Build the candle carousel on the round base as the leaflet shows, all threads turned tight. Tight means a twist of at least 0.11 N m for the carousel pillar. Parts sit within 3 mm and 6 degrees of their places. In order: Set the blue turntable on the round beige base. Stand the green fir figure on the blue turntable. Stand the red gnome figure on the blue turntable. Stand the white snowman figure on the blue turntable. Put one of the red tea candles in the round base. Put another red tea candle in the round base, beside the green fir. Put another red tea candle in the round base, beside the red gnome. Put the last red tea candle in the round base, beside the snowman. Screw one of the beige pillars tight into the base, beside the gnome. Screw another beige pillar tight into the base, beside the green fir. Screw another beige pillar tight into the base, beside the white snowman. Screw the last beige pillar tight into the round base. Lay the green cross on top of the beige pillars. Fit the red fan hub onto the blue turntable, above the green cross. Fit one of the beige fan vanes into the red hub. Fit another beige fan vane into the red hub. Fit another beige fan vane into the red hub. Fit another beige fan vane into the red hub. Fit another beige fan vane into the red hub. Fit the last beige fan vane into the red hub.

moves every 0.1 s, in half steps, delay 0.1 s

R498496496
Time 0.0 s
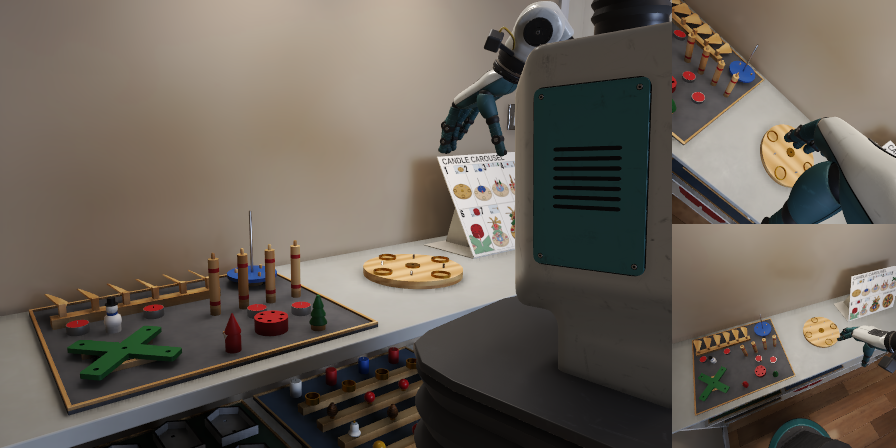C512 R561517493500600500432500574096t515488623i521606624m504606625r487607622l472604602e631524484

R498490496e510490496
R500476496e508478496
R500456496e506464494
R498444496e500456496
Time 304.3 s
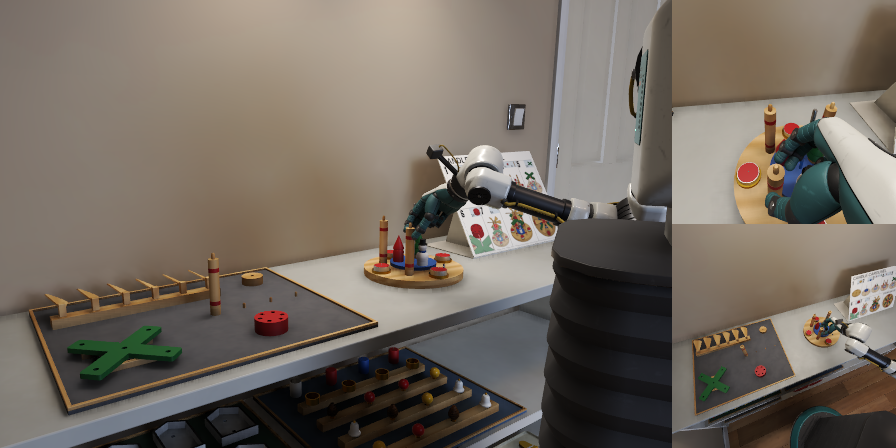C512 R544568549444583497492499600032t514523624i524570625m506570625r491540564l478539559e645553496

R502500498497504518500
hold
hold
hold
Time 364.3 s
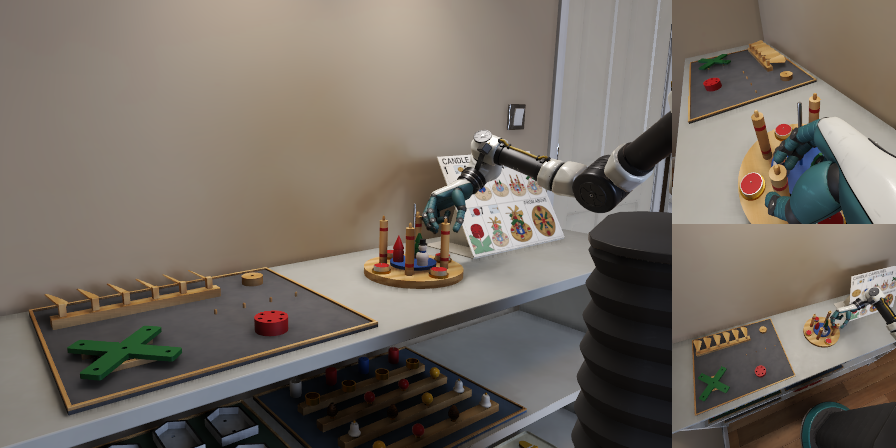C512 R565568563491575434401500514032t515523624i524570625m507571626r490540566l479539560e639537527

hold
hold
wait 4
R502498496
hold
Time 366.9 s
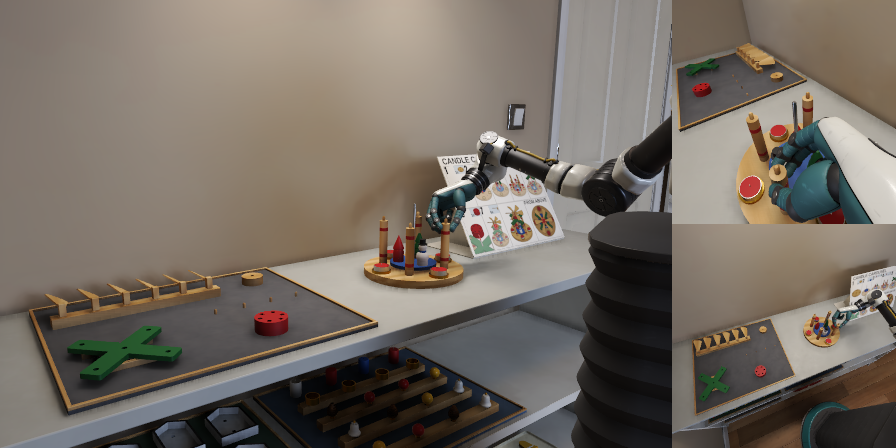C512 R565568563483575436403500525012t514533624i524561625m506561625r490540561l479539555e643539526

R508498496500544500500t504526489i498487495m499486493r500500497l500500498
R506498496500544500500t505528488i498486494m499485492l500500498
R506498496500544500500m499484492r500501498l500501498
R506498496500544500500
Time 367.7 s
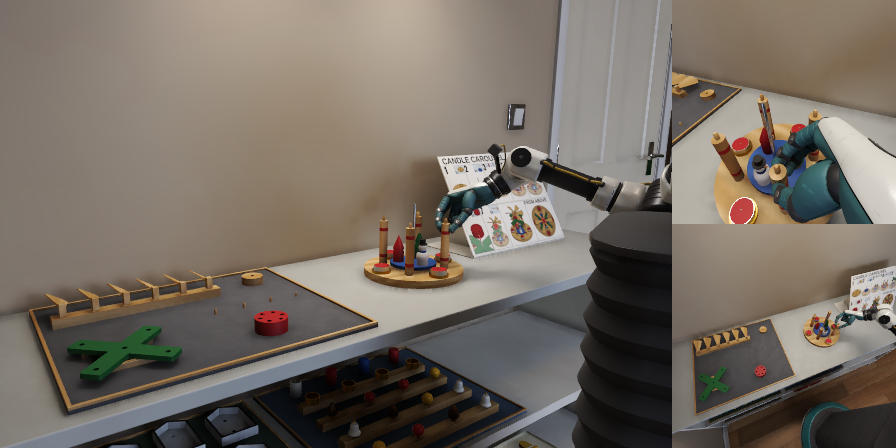C512 R566568563451575456432499574011t512535623i524561625m507561625r490541557l478541552e667548516

R502498494498534500500t508526489r500501499l500501499
R500498492500528500500
R500498494500518500500
Rt508520493i498487495m498488494r500501500
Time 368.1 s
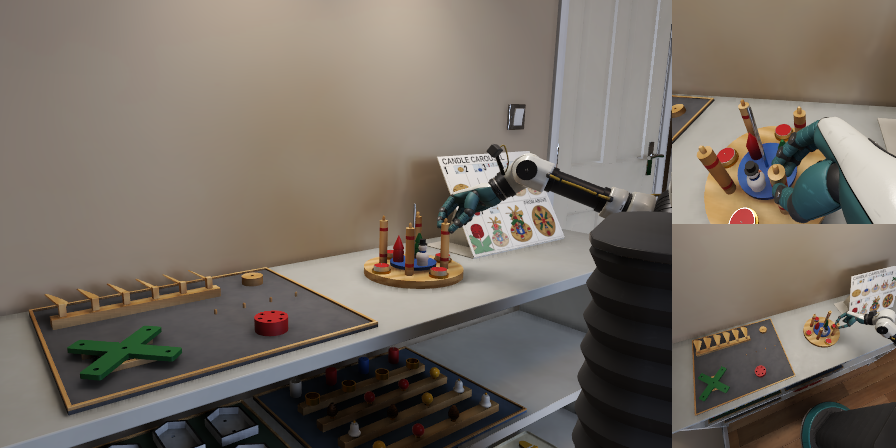C512 R566568562442575467450500586011t511535623i524562626m508561625r490542556l478542551e669552510

Rt503506498i499495498m499496498r500500501
Rt500499500i500501500m500501500r500499500
Rt500497500i500503500m501503500r500499500
Rt501495500i500504500m501505500
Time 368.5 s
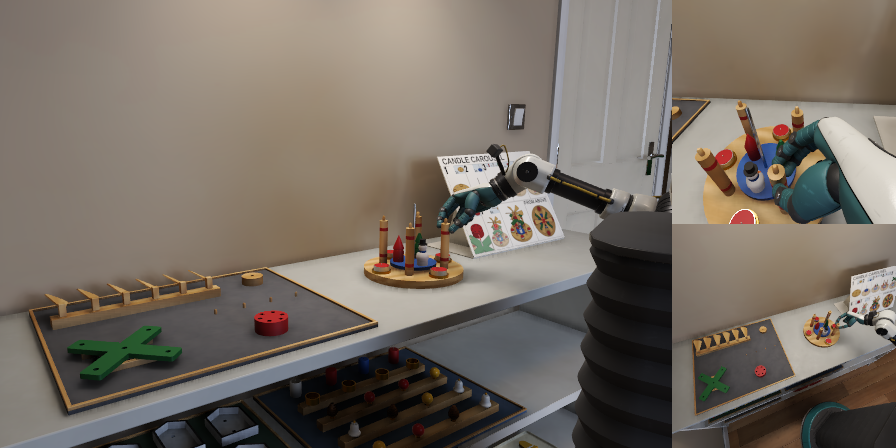C512 R566568562442574467451500587013t511535623i524563626m507562625r490542556l478542551e669553509

Rt503491501i500507500m500508500r500499504l500499501
Ri500505500m499507500l501498505
Rt503495501i500502500m499503500r500499507l500498504
Rl501498506
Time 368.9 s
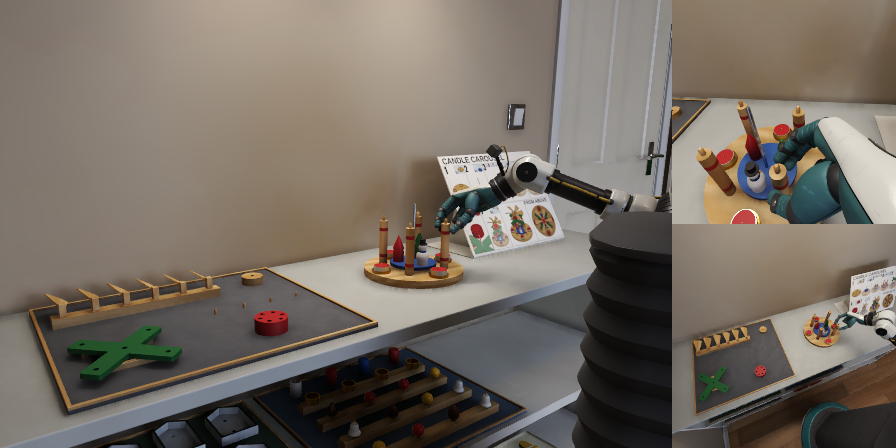C512 R566568562442574467451500587030t513526624i524570626m507570625r490541560l478540554e669553508

Rr500500504
Rr500500502l501500504
Rr500500502l500500502
hold
hold
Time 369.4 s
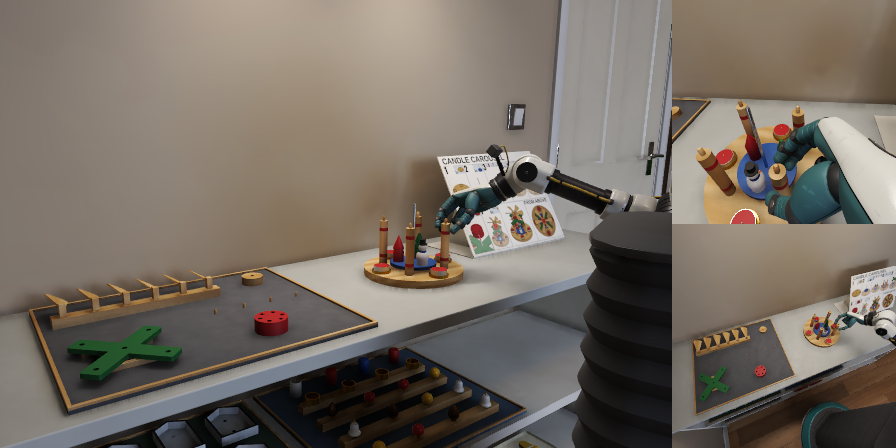C512 R566568562442574467451500587030t515524624i524570626m507570625r490540566l479539559e669553508

hold
hold
R498498498
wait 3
R500474498
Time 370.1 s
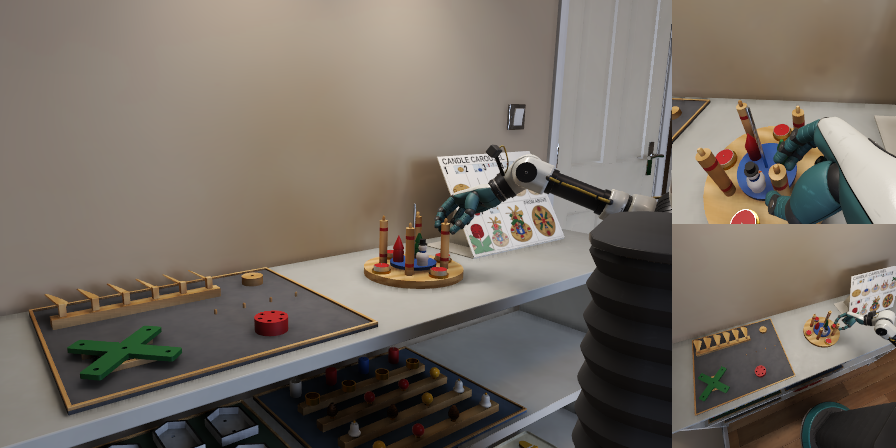C512 R566568562442574467451500587030t515524624i524570626m507570625r490540566l479539559e669553508

R500450498
R500438498
R498446498
R498464498
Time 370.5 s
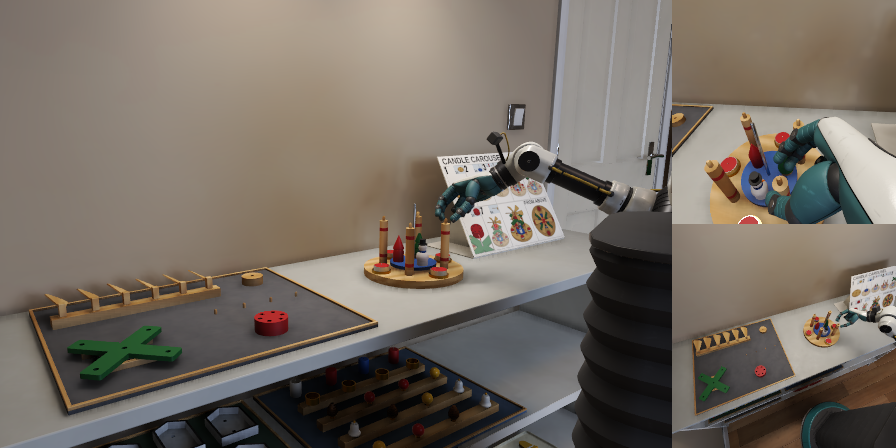C512 R566560562442574467451500587030t515524624i524570626m507570625r490540566l479539559e669551512

hold
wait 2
Rt500499501i500502500m499499500
Rt500491502i499511502m499490494
Rt500479502i497523502m498481479
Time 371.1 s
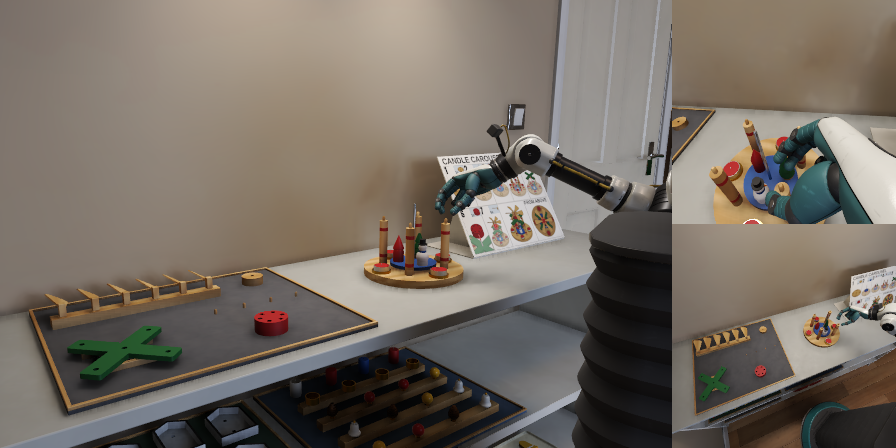C512 R566557562442574467451500587031t515524624i524570626m507570625r490540566l479539559e669550513

Rt501471500i495529499m500476461
Rt501473497i495524496m501485460
Ri494513496m501494476
Rm500498491
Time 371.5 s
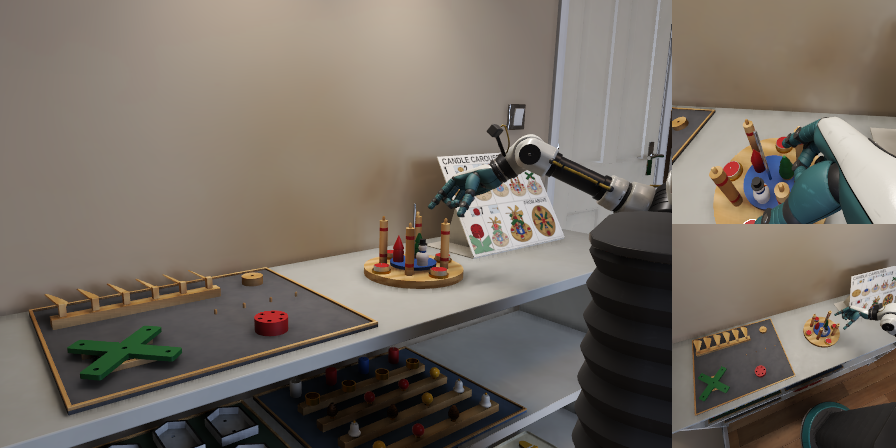C512 R566557562442574467451500587062t515495625i519601626m506544587r490540566l479539559e669550513

Rm500500495
hold
R496488500504496498500t500516501i500489501
R492474504508486494500
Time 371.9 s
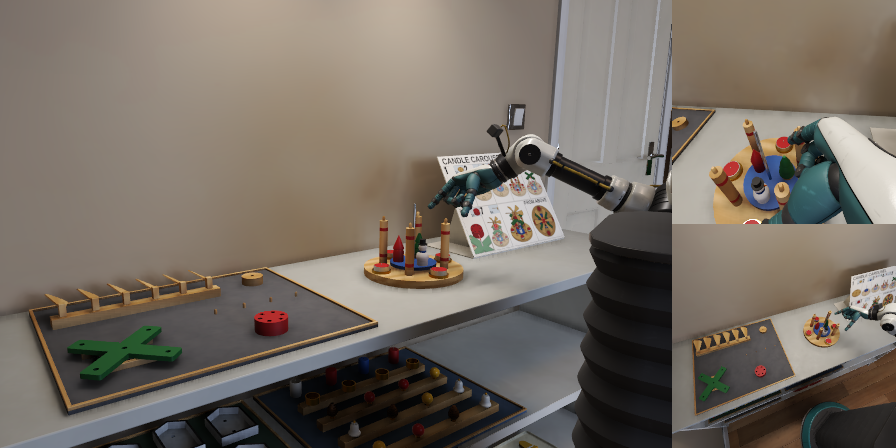C512 R566557562442574467451500587071t516488623i515606624m506543575r490540566l479539559e669550513

R487466511512476491500t499514501i500487501
R483468517515470487500t500503500i500495501
R479472517517468487500t500514500i500483501m500500498r500500498l500500499
R477474517517466487500t500503500i500496500m501500500r500500501l501500500
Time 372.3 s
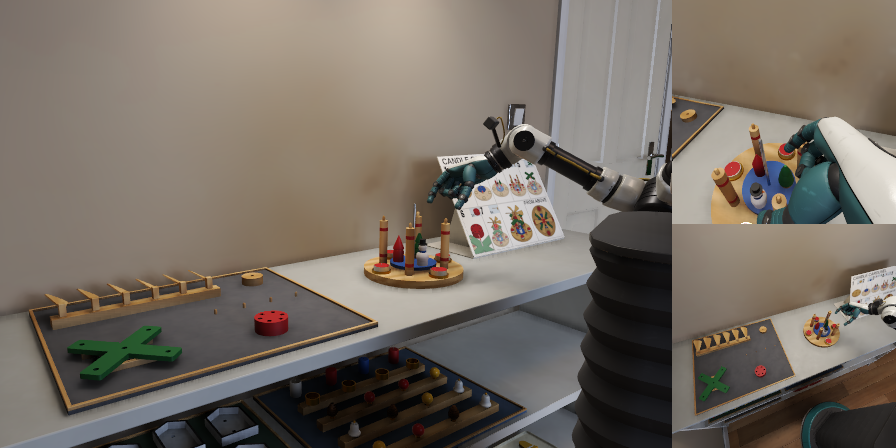C512 R564552565450580465440497580048t515505625i515591626m506543574r490540566l479539559e664547518

R481478515515468487500i500499499m500500501r500500501
R485482513513474489500m500500501r500500501l500500501
R490486506510482492500
hold
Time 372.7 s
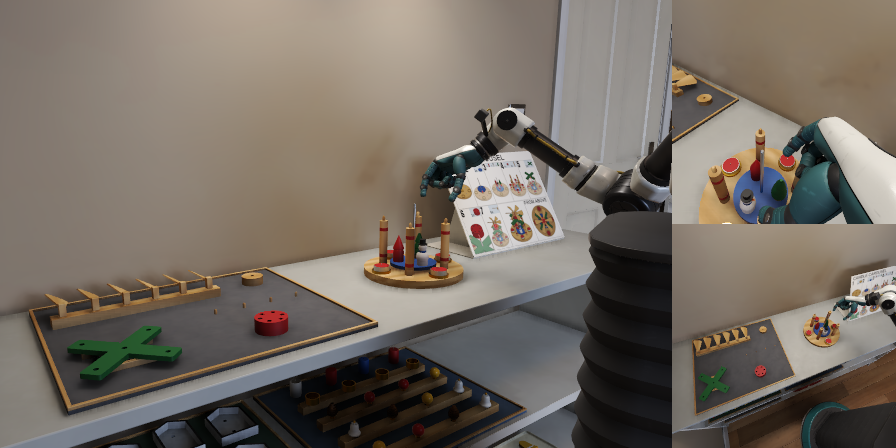C512 R561549568465587465424495564041t515508625i515586625m506543575r490540566l479539559e651544522

hold
hold
hold
hold
B501500502
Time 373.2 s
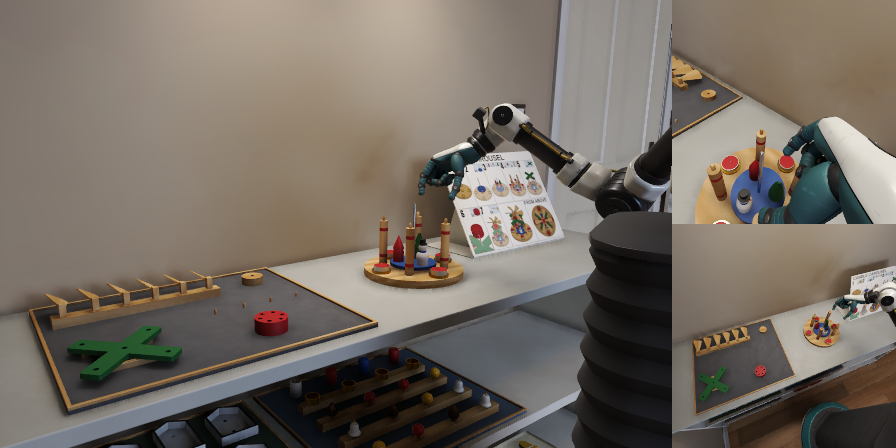C512 R560548569468588466421495561042t515508625i515586625m506543574r490540566l478539560e649543523

B504502510
B508505520
B512507531
B516509542
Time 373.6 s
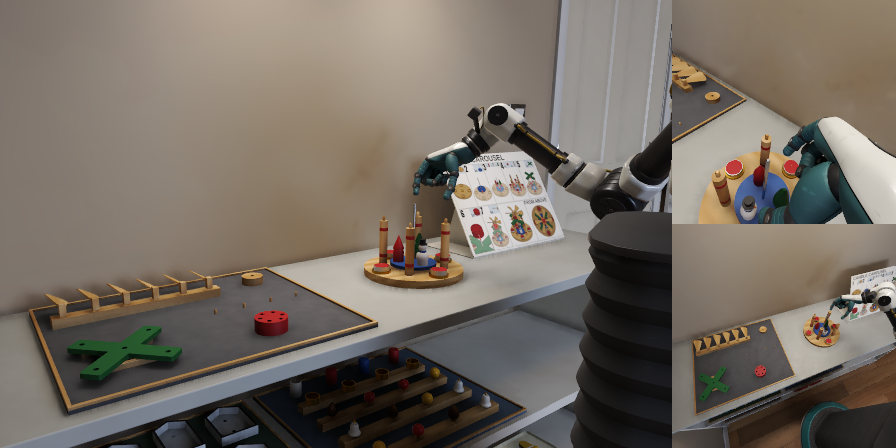C512 R557548567468588465420495560042t515508625i515586625m506543574r490540566l478539560e644543523

B520511551
B523513559
B525515566
B528517573
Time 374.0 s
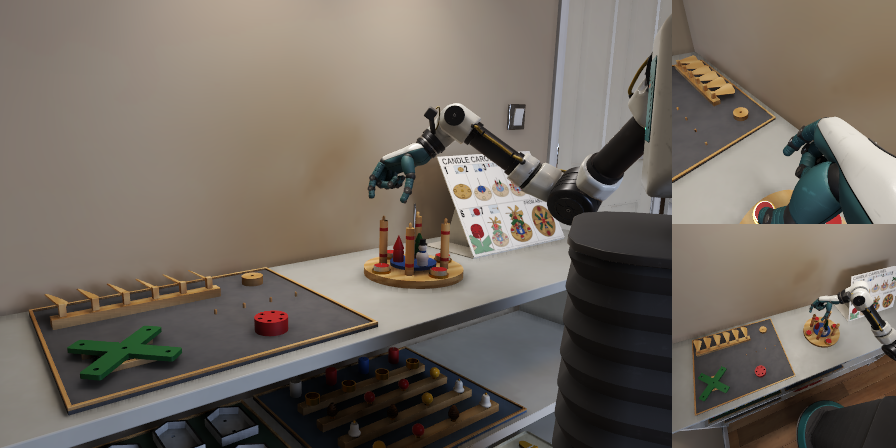C512 R525548555474588461412495547042t515508625i515586625m506543574r490540566l478539560e620544525

B529518577
B530519581
B531519581
B531519580
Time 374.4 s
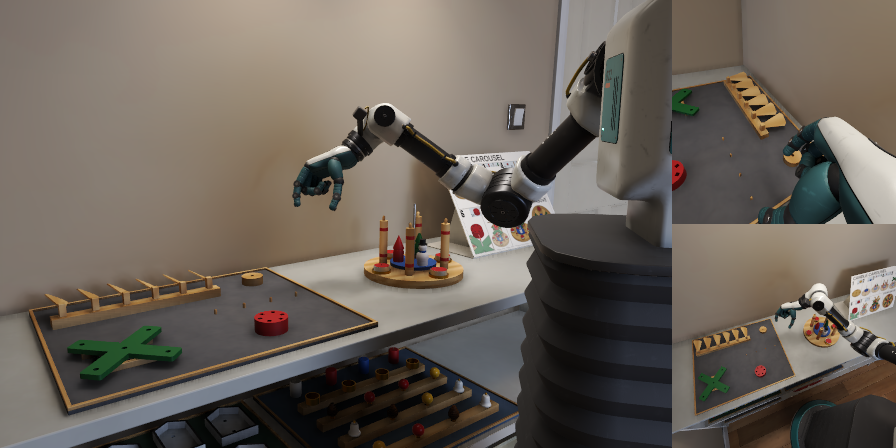C512 R484548528484588456403495526042t515508625i515586625m506543574r490540566l478539560e583544520

B529518578
B528518577
B527516572
B525514564
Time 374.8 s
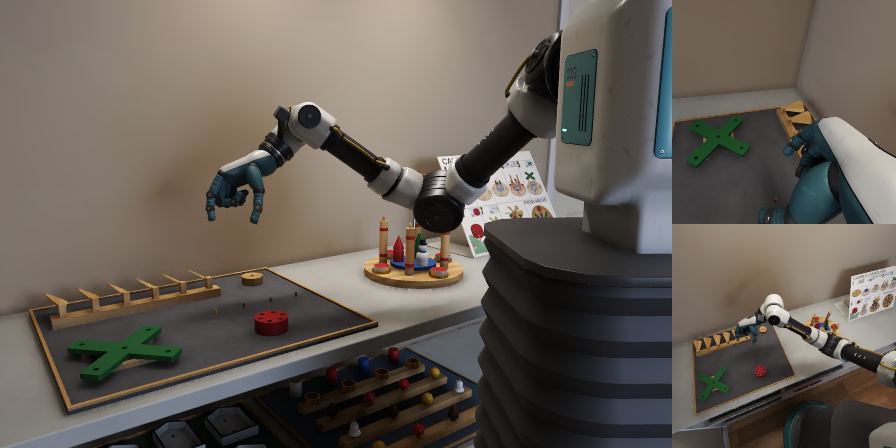C512 R448548491495588453400495502042t515508625i515586625m506543574r490540566l478539560e547543507

B522513557
B518511548
B515509539
B511506528
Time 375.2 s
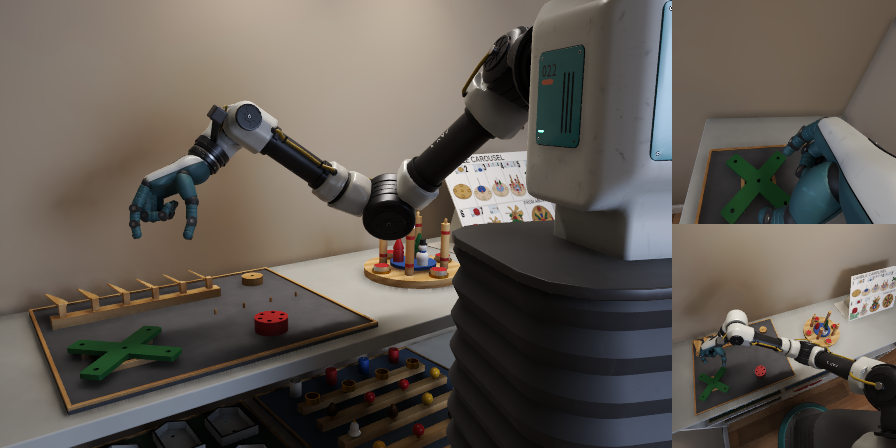C512 R430548463502588453401496487042t515508625i515586625m506543574r490540566l478539560e523543492

B507503517
hold
hold
hold
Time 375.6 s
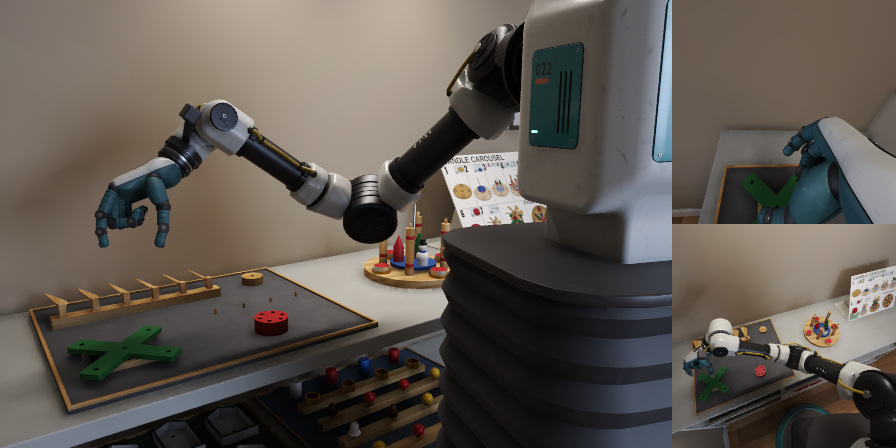C512 R423548448506588453402495480042t515508625i515586625m506543574r490540566l478539560e516543487

hold
hold
hold
hold
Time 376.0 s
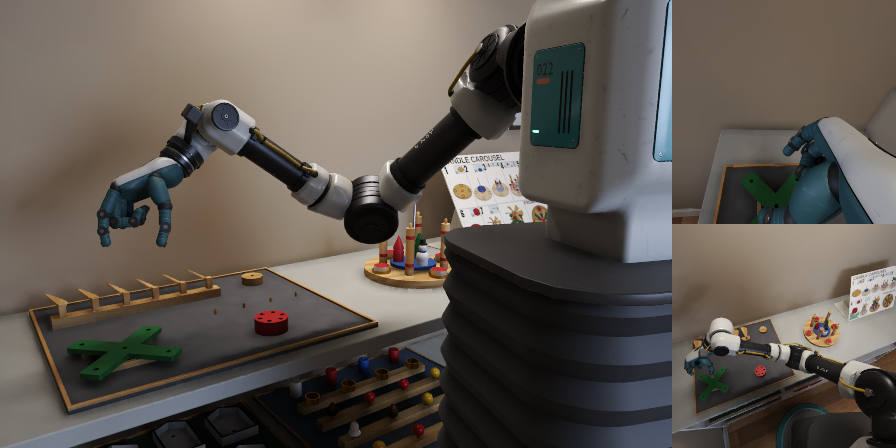C512 R423548449505588453402495480042t515508625i515586625m506543574r490540566l478539560e515543486

hold
R502500498502498500500
R496528498506490502500
R490558496512480503500
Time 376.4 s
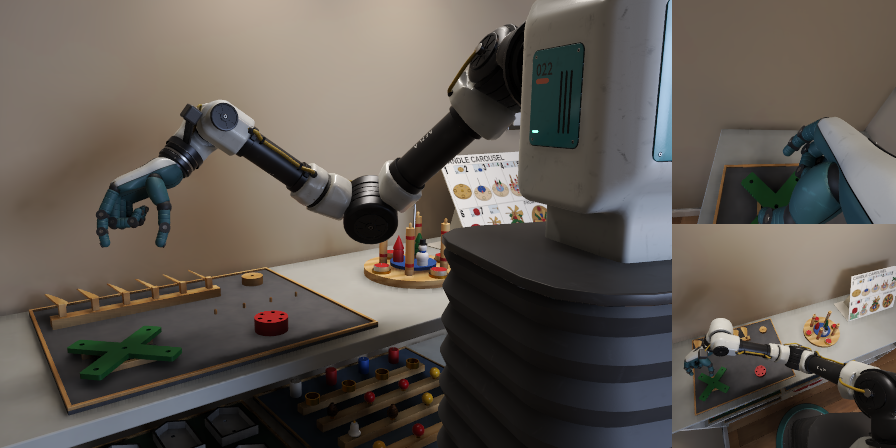C512 R423548449506588454402495479042t515508625i515586625m506543574r490540566l478539560e515543486

R484588495516472503500
R480600495520468505500
R480608495522466505500
R480606497522466507500
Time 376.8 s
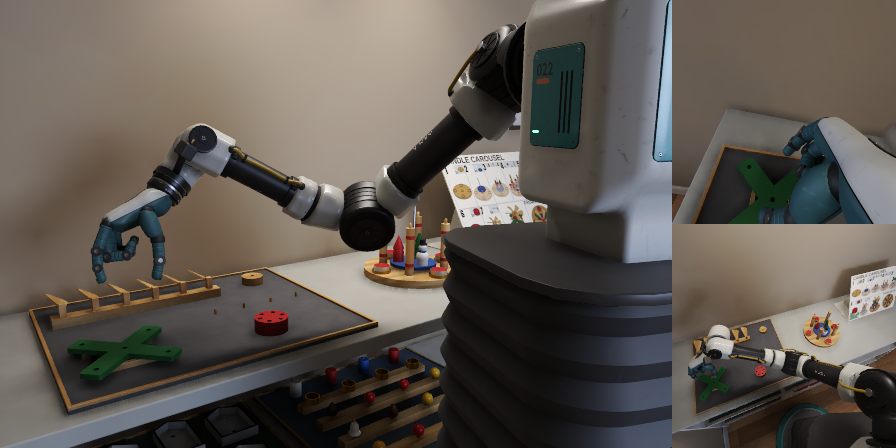C512 R420562449510592462406496465042t515508625i515586625m506543574r490540566l478539560e513545478

R484592497518472505500
R490574496514480505500
R496540498510488504500
R500514498
